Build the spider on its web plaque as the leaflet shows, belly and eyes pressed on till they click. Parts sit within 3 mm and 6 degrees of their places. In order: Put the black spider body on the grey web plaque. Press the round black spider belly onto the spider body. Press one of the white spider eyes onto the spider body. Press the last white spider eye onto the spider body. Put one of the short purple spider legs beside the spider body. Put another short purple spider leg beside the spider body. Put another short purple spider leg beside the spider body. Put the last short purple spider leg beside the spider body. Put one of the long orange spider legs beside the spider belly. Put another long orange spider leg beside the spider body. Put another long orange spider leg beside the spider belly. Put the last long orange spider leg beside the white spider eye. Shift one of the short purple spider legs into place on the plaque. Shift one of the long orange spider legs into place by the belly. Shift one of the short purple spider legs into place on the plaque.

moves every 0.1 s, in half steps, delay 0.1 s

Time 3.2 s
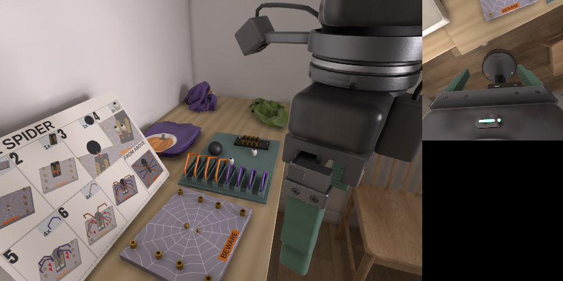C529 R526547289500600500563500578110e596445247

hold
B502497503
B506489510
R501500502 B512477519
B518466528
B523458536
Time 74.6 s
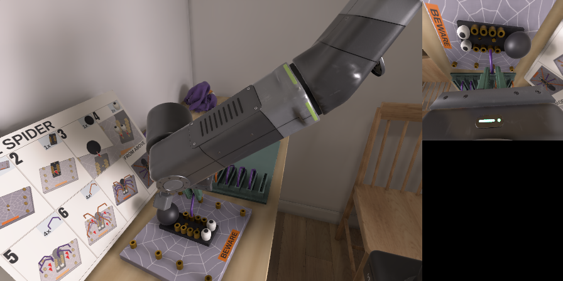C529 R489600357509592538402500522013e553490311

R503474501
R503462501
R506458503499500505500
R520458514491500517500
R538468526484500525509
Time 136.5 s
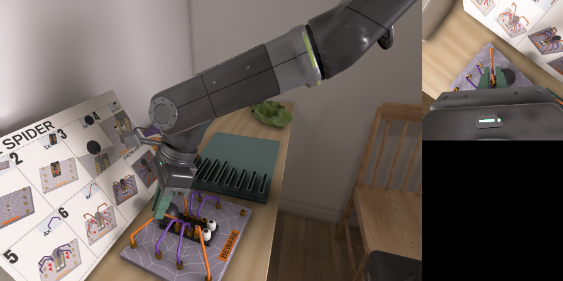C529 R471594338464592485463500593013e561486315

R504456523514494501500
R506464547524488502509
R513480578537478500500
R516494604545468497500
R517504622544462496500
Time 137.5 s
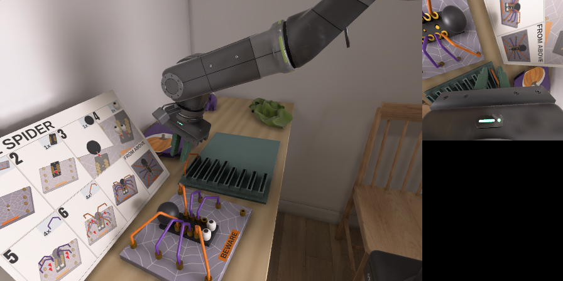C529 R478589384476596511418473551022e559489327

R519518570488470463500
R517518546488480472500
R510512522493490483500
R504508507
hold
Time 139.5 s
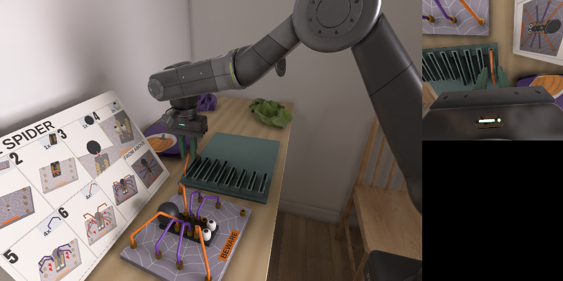C529 R482600399501600500406500533022e545504342

hold
hold
R502498499500500500478
hold
hold
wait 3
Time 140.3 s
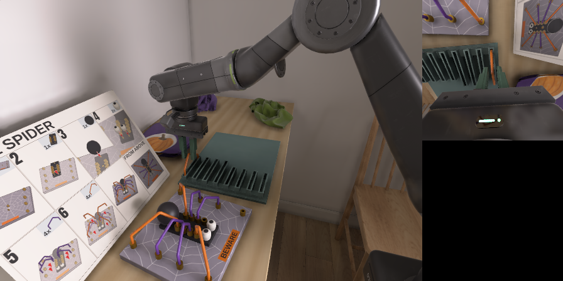C529 R482600399501600500406500533005e545504342

hold
hold
R501492497
R501484497
R502468499
R502452499
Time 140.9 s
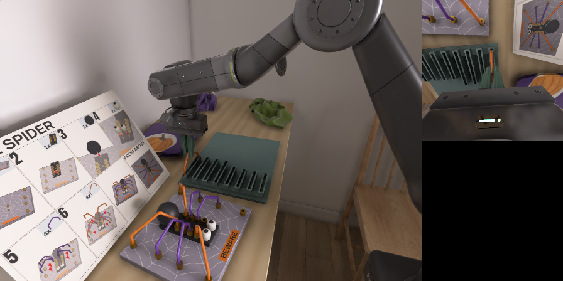C529 R482598399501600500406500533005e545504342

R503432498
R503418494502502503500
R507420480507510512500
R510434462511520524500
R522456434514532531500
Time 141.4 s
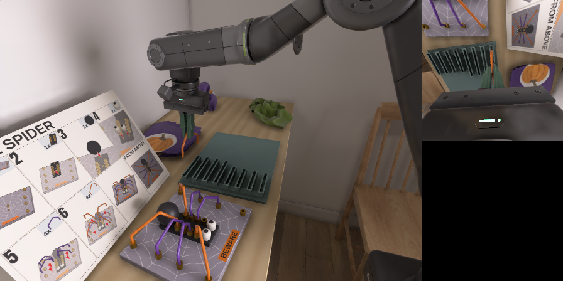C529 R482580396494600504408493538005e552497337

R532476412513544534500
R542488393503552529500
R546494383491554517500
R552498382481554499500
R554504386476554486500
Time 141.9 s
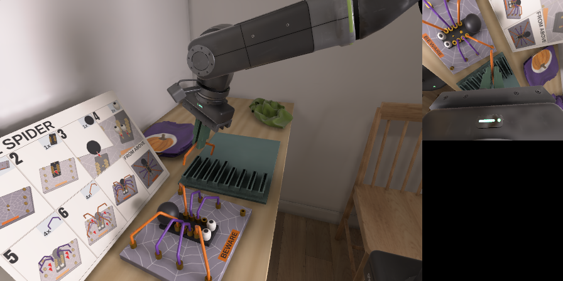C529 R492575370476596514437474573005e576481318

R549520400474546476500
R540536421476536470500
R525556451483522475500
R513568474491512484500
R507564492
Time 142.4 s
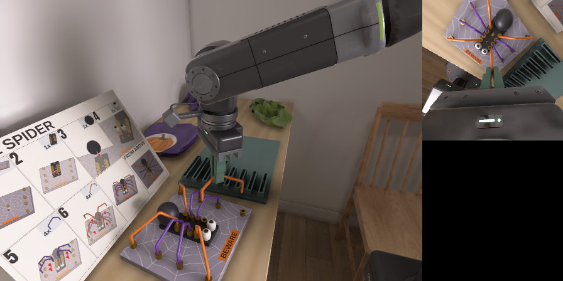C529 R503587349500600501463499593005e574481313

R503550498
R503530501
R500512500
R502504499
hold
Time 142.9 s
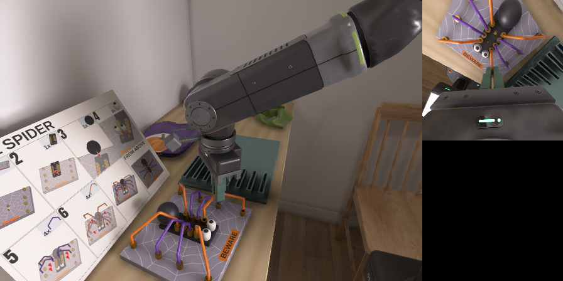C529 R503594349500600500463500593005e570482314

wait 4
R501498502
hold
R503500501
hold
hold
hold
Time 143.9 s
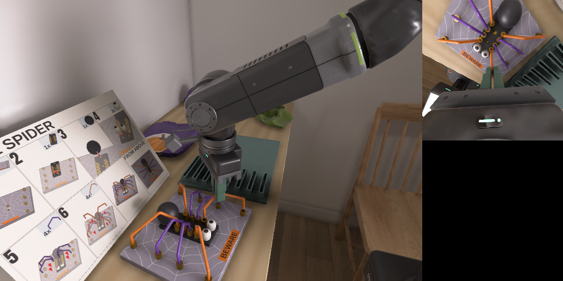C529 R503594349500600500463500593005e570482314

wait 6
R500502500
R499506498
R501508497
R502508499
R503510501
R503510501
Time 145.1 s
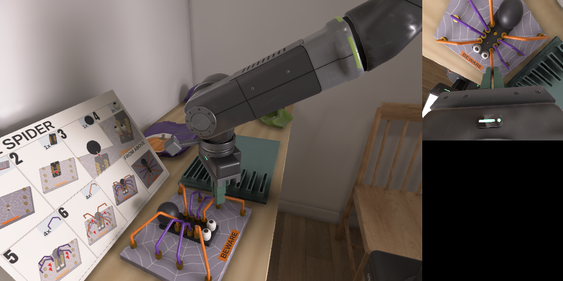C529 R503597349500600500463500593005e569483315

R502508499
R502506499
R502506499
hold
hold
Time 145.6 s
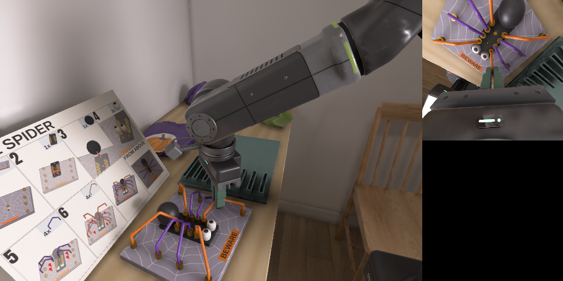C529 R503598349500600501463500593005e568483315

R502498499
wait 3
R500500500500500500510
R500500500500500500508
hold
hold
R503498501
R503496501
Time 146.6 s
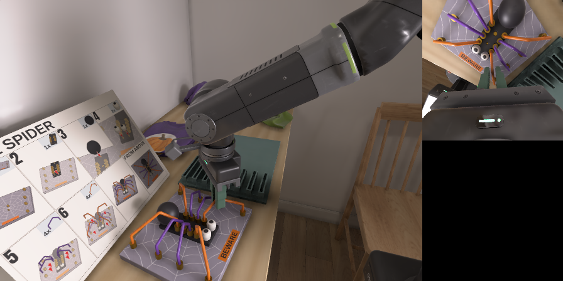C529 R503599349500600500463500593013e568483315

R502492499
R502484499
R502474499
R502462499
R505452497499500503540
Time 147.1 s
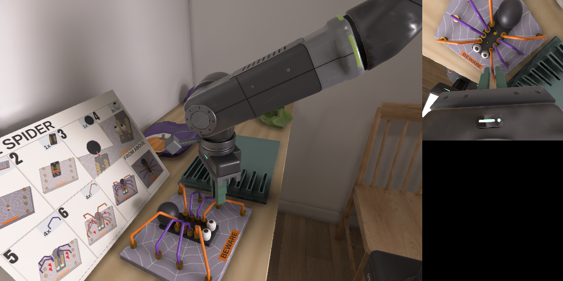C529 R503593349500600500463500593013e571482314

R513444495503500510540
R522440490506500518540
R536440482509500527540
R545442478511500535540
R548446479512500537540
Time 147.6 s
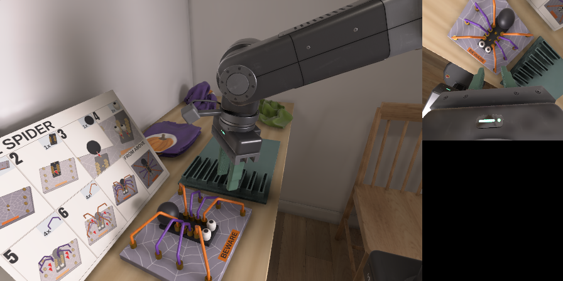C529 R510578345480598507465487593053e595476307

R542456480510500533527
R530470485507500524500
R518484492505500513500
R506494499
R500498500
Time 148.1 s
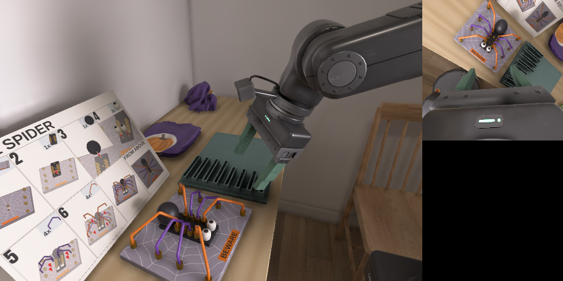C529 R517571342462592513468474591080e614475303

hold
hold
hold
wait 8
R495500503502496499500
R489500509503490498500
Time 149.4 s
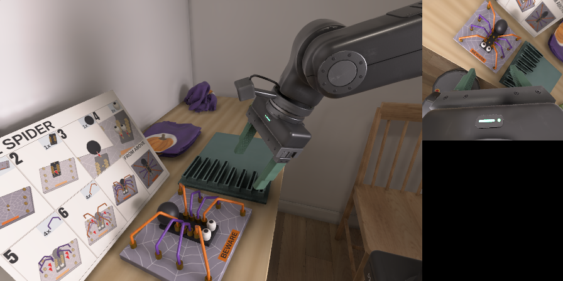C529 R516570342463592513467474591080e614475303

R476508523507478492500
R463520535513464486460
R445538548516448479460
R436552558518436476460
R434558561512432472500
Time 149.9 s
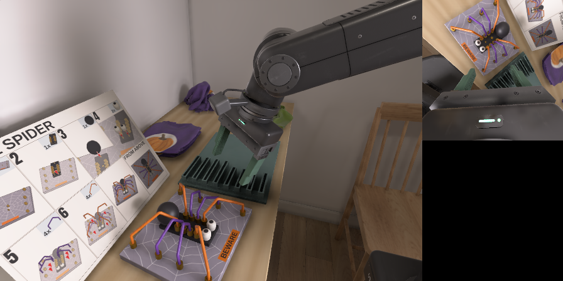C529 R507576351471595511437472572080e599475307

R438556557505434469460
R447548549500442468476
R459538537495452468500
R476524526496466477500
R487514514496480486500
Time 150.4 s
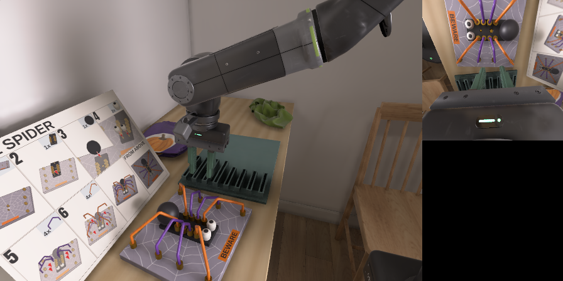C529 R492590364496600501404496528026e566485320

R496504505
R498500501499498498500
R502500499
hold
hold
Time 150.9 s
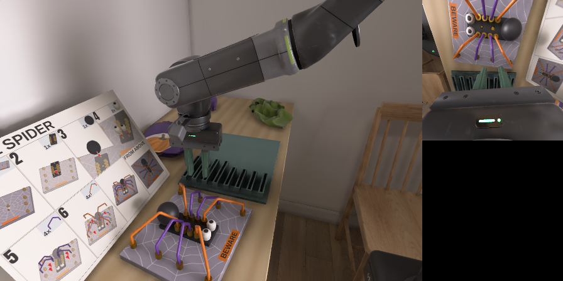C529 R491591366500600500402500522026e560488323

R502498499
hold
hold
hold
hold
R503498498
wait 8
R502504499
R502510499
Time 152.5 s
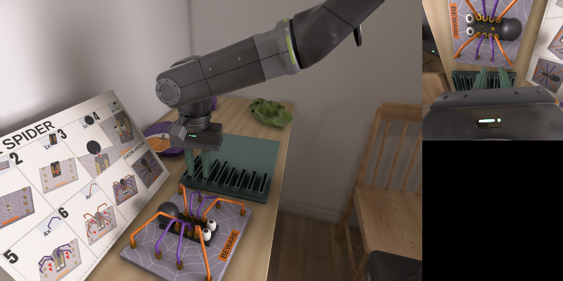C529 R491591366500600500402500522026e560488323

R502520499
R502528499
R502534499
R502534499
R502534499
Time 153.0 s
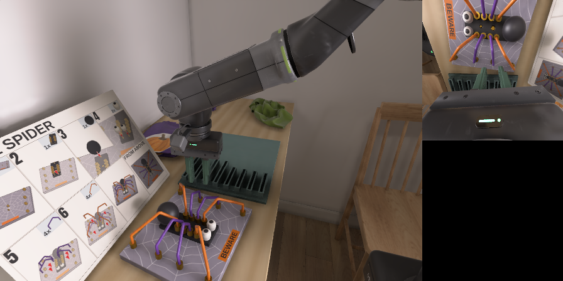C529 R491598366500600500402500522026e556490324

R502534499
R500530500
R502524499
R502514499
R502506499
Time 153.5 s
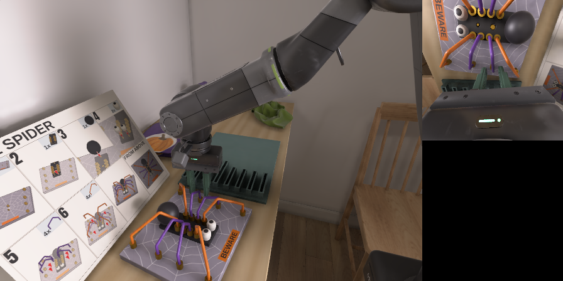C529 R491607366500600500402500522026e553492325

hold
hold
R502500499501500502474
hold
R502498499
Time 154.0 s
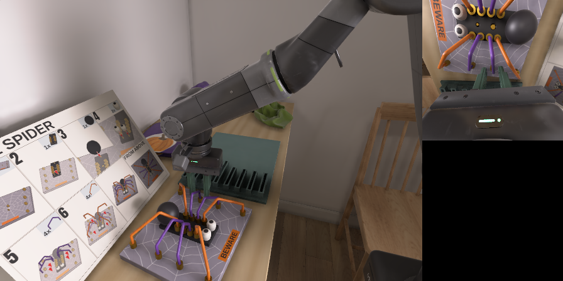C529 R491607366500600500402500522026e553492325

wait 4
R502500499
R502502499
hold
hold
R502498499
hold
hold
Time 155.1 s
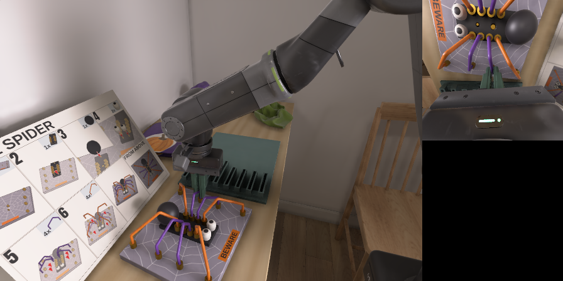C529 R491607366500600500402500522005e553492325

hold
R502498499500500500511
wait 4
R500496500
R500490500
R503480501
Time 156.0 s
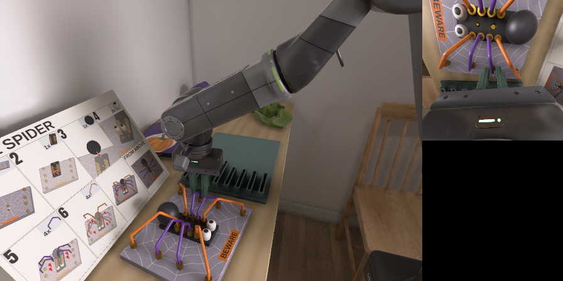C529 R491607366500600500402500522016e553492325

R503468501
R502454499
R501444497
R502434496
R508430493500500504540
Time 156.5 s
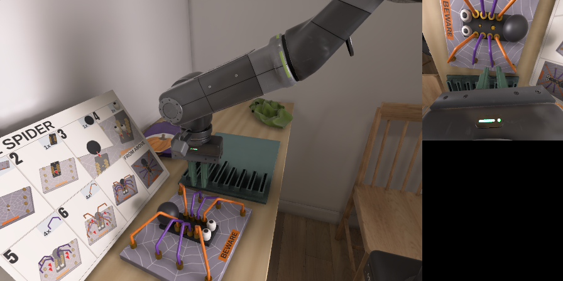C529 R491597366499600500402499522016e558489323

R517432486504500511540
R528436472507500519540
R541442458509500527540
R548448451510500533540
R549452449511500535540
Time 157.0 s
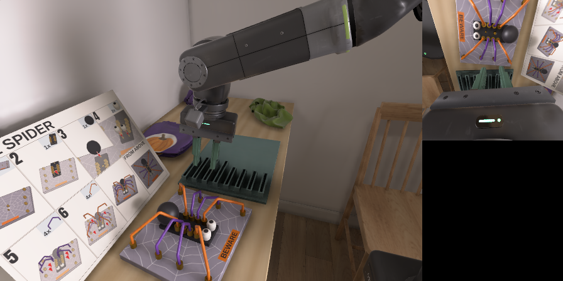C529 R496580360486599505404485522039e577480315

R542460457511500531523
R529472470508500521500
R516484484503500512500
R506494494
R502498499
